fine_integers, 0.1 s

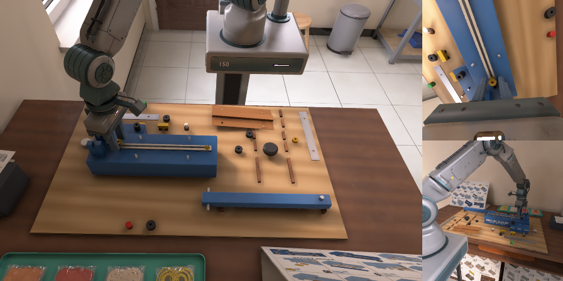R 538 -348 100, 0 0 -100, 97 -24 0, 26. Base. Camera 978 -125 646, -63 2 -77, 0 100 3
53751,-34787,9999,24754,19309,-32,2590,0,0,0

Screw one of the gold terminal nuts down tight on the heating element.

53734,-34785,9975,21726,22660,-26,790,-1,0,-2
